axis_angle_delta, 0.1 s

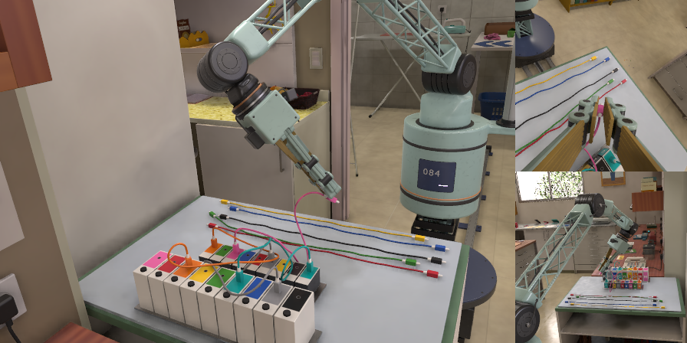R 871 -138 200, -25 56 -79, 68 68 27, 10. Base. Camera 1692 170 597, -80 -47 -38, -48 87 -7

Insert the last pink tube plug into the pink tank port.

position: 3.3 -3.8 0.6; rotation: -0.53 -0.69 0.48 10.4; gripper: 0.0
base: 0.0 0.0 0.0
